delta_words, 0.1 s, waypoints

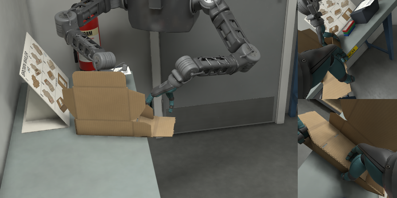R -211 1052 1682, 1 97 23, -3 23 -97, 51, tips 14 14 124, 21 79 125, 4 82 125, -13 82 122. L -7 1051 1694, -4 100 -9, 99 3 -12, 62, tips 15 -8 124, 21 -85 125, 4 -85 125, -12 -86 122. Base. Camera 1897, -3 51 86, 100 5 0

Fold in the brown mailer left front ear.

R left 1 down 12 away 4 tipaway 2 open 16t500498500i501521499m500508502r500500500 L left 42 up 6 near 39 tipaway 6 cw 1 tipleft 12 open 1t500500500i500500500m500500500r500500500 B500500500
